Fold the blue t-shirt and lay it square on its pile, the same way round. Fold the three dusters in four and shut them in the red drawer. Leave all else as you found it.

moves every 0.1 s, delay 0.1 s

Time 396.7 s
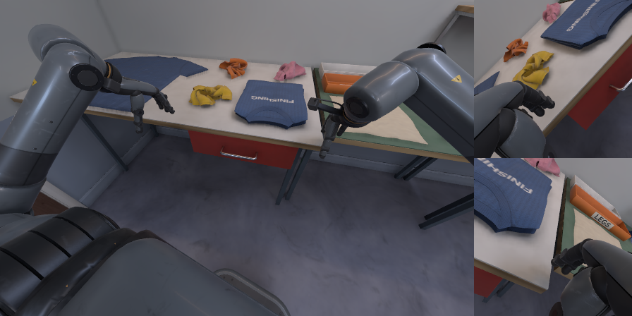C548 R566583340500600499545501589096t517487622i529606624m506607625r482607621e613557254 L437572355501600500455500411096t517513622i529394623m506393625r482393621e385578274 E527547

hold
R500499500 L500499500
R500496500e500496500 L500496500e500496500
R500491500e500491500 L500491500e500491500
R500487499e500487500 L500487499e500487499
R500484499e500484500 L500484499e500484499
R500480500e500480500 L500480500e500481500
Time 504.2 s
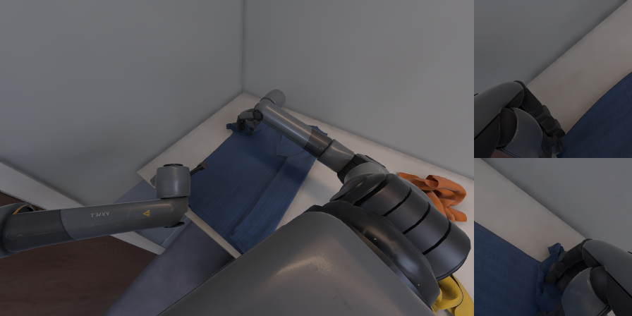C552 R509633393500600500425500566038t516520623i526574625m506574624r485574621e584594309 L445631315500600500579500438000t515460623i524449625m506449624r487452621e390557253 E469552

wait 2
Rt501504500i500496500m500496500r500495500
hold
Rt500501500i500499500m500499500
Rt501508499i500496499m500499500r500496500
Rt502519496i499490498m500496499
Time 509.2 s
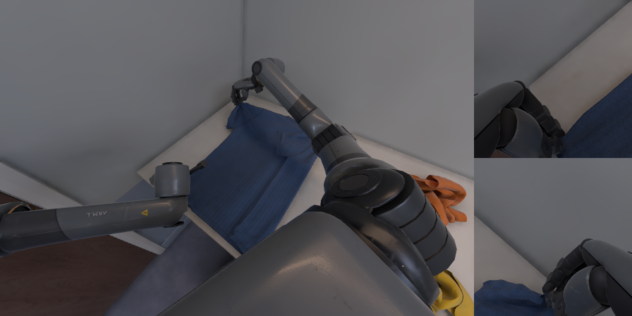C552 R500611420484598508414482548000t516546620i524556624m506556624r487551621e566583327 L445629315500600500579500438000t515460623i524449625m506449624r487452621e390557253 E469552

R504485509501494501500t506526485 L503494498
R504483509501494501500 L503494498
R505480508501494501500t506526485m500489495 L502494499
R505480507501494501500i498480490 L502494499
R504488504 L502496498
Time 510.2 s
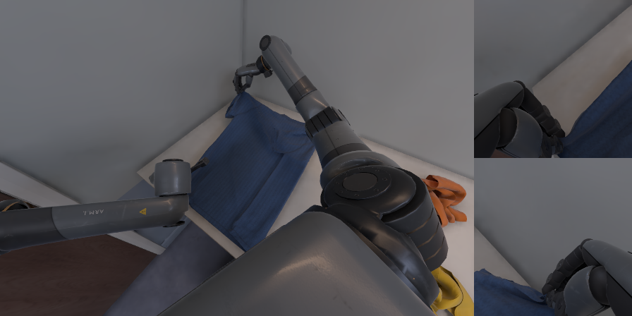C552 R503600426481598508409479536000t515547620i524554624m506556624r487550621e560574333 L447625314500600500579500438000t515460623i524449625m506449624r487452621e390555253 E469552

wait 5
R502498499
R510492494 L503496498
R518486489500499499500 L506492496
R522484486499499498500 L508491495e502495503
R523485485499499498500 L508492495e502493504
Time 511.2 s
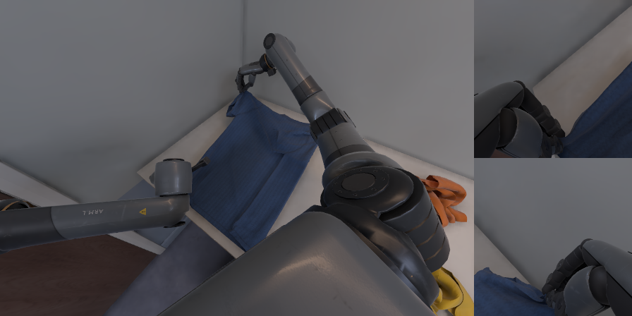C552 R508596423482598507409480535000t515547620i524554624m506556624r487550621e566574331 L449623313500600500579500438000t515460623i524449625m506449624r487452621e391555254 E469552

R523487485 L508493495e502495504
R523490485499499499500 L508494495e502500503
R524490484499498499500 L508493495
R525492482500497499500 L509495494
R526493482500497500500 L511495494500501500500
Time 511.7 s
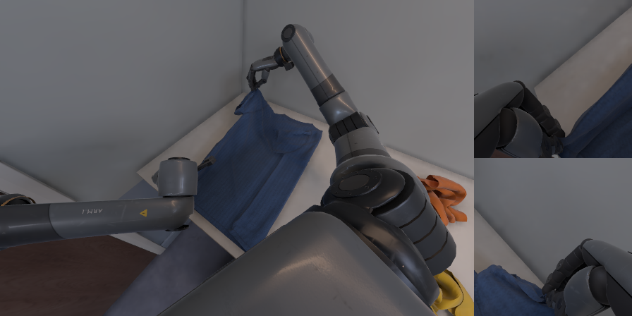C552 R521590414484598506407483534000t515547620i524554624m506556624r487550621e578574325 L453619310500600500579500438000t515460623i524449625m506449624r487452621e392554256 E469552

R526494482499497500500e522497486 L511495494
R525496483499496500500 L510497494
R524497483500496500500 L509498494
R522500484502497501500 L508499494
R521504485504497501500 L508501494
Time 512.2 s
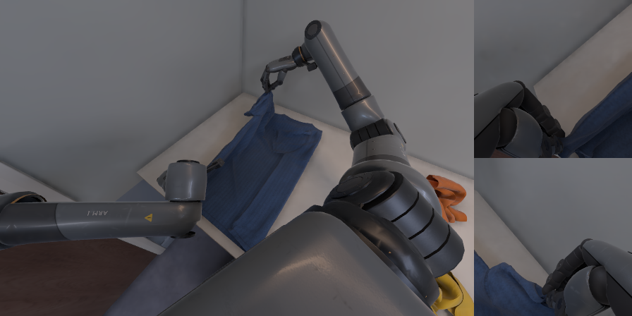C552 R533588406483598505406482528000t515547620i524554624m506557624r487550621e587574319 L458617308500600500578500438000t515460623i524449625m506449624r487452621e394554258 E469552

R520508485504496501500 L508502495500501500500
R520511486504496501500 L508503495
R519515486505496501500 L507504495500501500500
R518517487505496501500 L507505495500501500500
R517518487504496501500 L507505495500501500500
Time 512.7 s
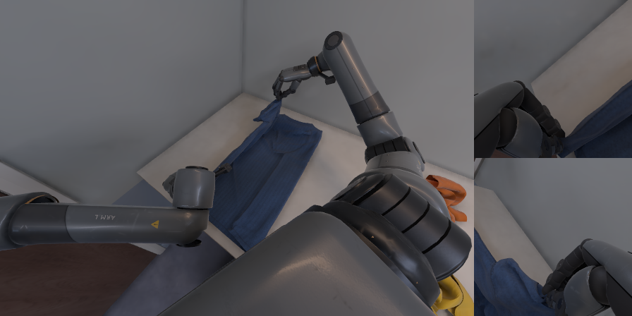C552 R544593398480597513405478520000t515547620i524554624m506557624r487550621e595579309 L462619305500600500577500437000t515460623i524449625m506449624r487452621e397556261 E469552

R517519487504496501500 L507505495500501500500
R516520488505497501500 L506505496
R516519488505497501500 L506506496500501500500
R516519488505496501500 L506506496
R516520488505496502500m500488494 L505506496
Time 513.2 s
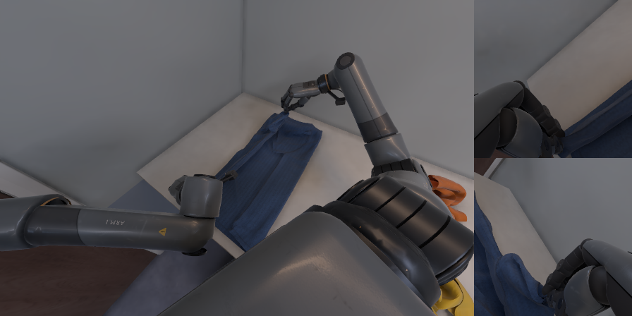C552 R553603392477595520404474512000t515548620i524554624m506557625r487550621e598587298 L466622302500600500576500435000t515460623i524449625m506449624r487452621e399558262 E469552

R516521488505497502500 L505507496
R516522488504497502500e503509481 L506507496500501500500e505501504
R515522488505497502500 L506507496
R515523489505497502500 L505508496
R514525489505497502500 L505509496
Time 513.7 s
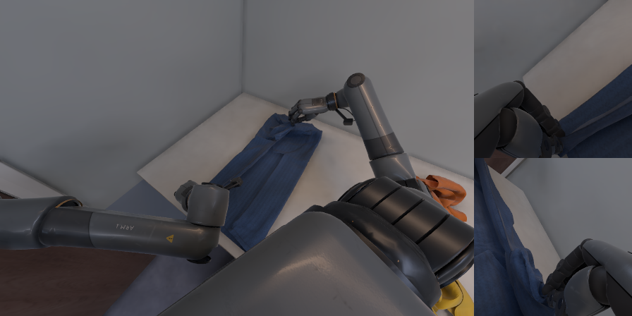C552 R561614385472592528405470503000t515548620i524554624m506557625r487550621e599593289 L469625300500600500575500434000t515460623i524449625m506449624r487452621e401560264 E469552

R514526489505497501500 L505509496
R514527489505497501500 L505509497500501500500
R513525490505497502500 L504509497
R507515494 L502506498
R502505498
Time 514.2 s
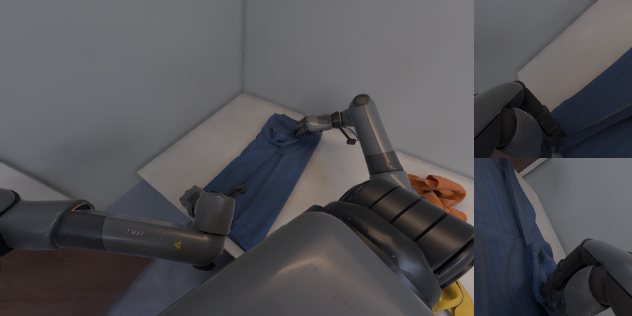C552 R568628380467588535406466495000t515548620i524554624m506557625r487550621e597599281 L472630298500600500575500434000t515460623i524449625m506449624r487452621e404563265 E469552

hold
R500500500
hold
hold
hold
R504499498 Lt508463480m500510494
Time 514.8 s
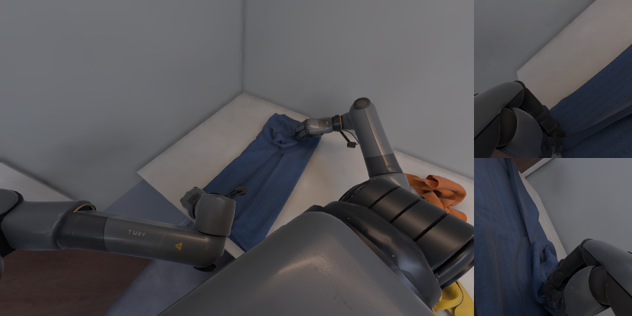C552 R569629379466587535406466494000t515548620i524554624m506557625r487550621e597599281 L472631298500600500575500434000t515460623i524449625m506449624r487452621e404564265 E469552

R509499496 L500499500t506474487i499514493m500504496r500495501
R511500495 Lt503496497i500497499m500492499r499486501
R510500496 Lt502513500i501485499m500485500r498483500
R509499497 L500499499t502516501i501485500m500485501r499488500
R508499497 Lt501516502i501486500r499491500
